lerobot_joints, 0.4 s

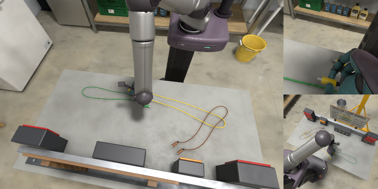R joints 37 65 17 97 126 -67 33, 337 -266 35, -3 -45 -89, -100 9 -2, 2, tips 18 33 107, 19 55 109, 6 45 63, -10 42 56, -22 42 51. Torso joints 830. Base. Camera 753 -103 772, -47 -12 -87, -19 98 -3
{"j1.pos": 37.2, "j2.pos": 64.8, "j3.pos": 17.3, "j4.pos": 97.2, "j5.pos": 126.2, "j6.pos": -67.3, "j7.pos": 32.9, "grip.pos": 2, "thumb_x.pos": 17.8, "thumb_y.pos": 33.1, "thumb_z.pos": 107.3, "index_x.pos": 19.2, "index_y.pos": 55.2, "index_z.pos": 109.1, "middle_x.pos": 6.1, "middle_y.pos": 44.5, "middle_z.pos": 63.2, "ring_x.pos": -10.2, "ring_y.pos": 41.9, "ring_z.pos": 56.4, "little_x.pos": -21.8, "little_y.pos": 41.8, "little_z.pos": 50.6, "t1.pos": 829.8, "forward.pos": 0.0, "left.pos": 0.0, "turn_left.pos": 0.0}

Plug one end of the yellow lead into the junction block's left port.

{"j1.pos": 28.7, "j2.pos": 63.1, "j3.pos": 13.8, "j4.pos": 98.1, "j5.pos": 104.3, "j6.pos": -60.9, "j7.pos": 25.4, "grip.pos": 0, "thumb_x.pos": 17.8, "thumb_y.pos": 38.2, "thumb_z.pos": 104.1, "index_x.pos": 19.9, "index_y.pos": 47.2, "index_z.pos": 105.2, "middle_x.pos": 6.1, "middle_y.pos": 44.5, "middle_z.pos": 64.2, "ring_x.pos": -10.5, "ring_y.pos": 43.3, "ring_z.pos": 55.9, "little_x.pos": -21.8, "little_y.pos": 41.8, "little_z.pos": 51.7, "t1.pos": 829.8, "forward.pos": 0.0, "left.pos": -0.1, "turn_left.pos": 0.0}
